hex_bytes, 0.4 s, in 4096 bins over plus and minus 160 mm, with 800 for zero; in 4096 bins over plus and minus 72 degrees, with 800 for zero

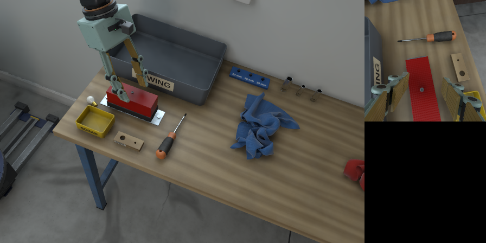R -70 702 613, 33 92 -22, -62 4 -79, 72. Camera 825, 10 81 57, 99 -12 0

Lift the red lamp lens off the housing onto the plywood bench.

70C7CE91388082465F97E
